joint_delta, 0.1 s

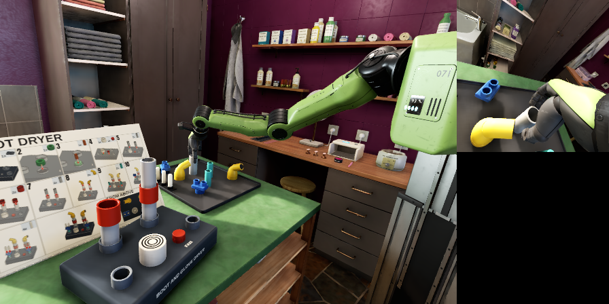R joints 33 42 54 -81 70, 500 -630 80, 0 0 -100, -2 -100 0, 49, tips 15 14 125, 24 79 125, 7 79 126, -10 40 66. Torso joints 767. Base. Camera 672 380 431, -30 -91 -30, -96 29 7

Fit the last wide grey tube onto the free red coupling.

R498500502499502494t500505500i500495500m500494500r500500499 B500500500
